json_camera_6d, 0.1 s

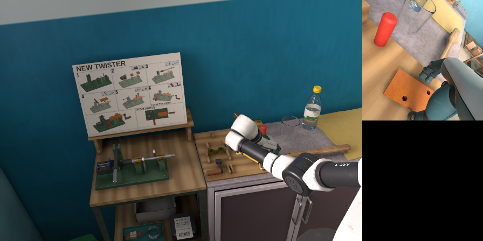R 342 148 1257, 7 80 59, 96 -21 17, 65, tips 15 7 125, 24 87 125, 6 86 125, -10 40 66, -21 39 60. Base. Camera 911, -7 -81 -59
{"arm": {"position": [0.342, 0.148, 1.257], "rotation": [-0.256, -0.556, 0.791, 0.964, -0.208, 0.166], "gripper": 0.065, "thumb": [0.015, 0.007, 0.125], "index": [0.024, 0.087, 0.125], "middle": [0.006, 0.086, 0.125], "ring": [-0.010, 0.040, 0.066], "little": [-0.021, 0.039, 0.060]}, "base": [0.000, 0.000, 0.000]}

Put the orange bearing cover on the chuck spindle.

{"arm": {"position": [0.342, 0.151, 1.260], "rotation": [-0.256, -0.557, 0.790, 0.964, -0.208, 0.166], "gripper": 0.064, "thumb": [0.015, 0.007, 0.124], "index": [0.024, 0.086, 0.125], "middle": [0.006, 0.087, 0.125], "ring": [-0.010, 0.040, 0.065], "little": [-0.021, 0.039, 0.060]}, "base": [0.000, 0.000, -0.001]}
